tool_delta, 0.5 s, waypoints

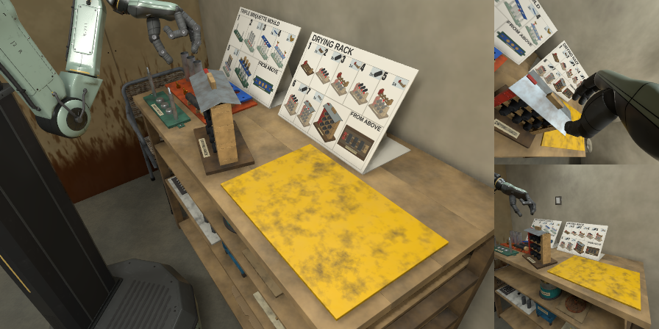R -210 328 943, 30 89 -34, 94 -21 26, 54, tips 19 20 149, 31 92 150, 8 92 150, -13 49 79. Base. Camera 656, -6 61 79, 100 9 0

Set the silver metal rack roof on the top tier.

done
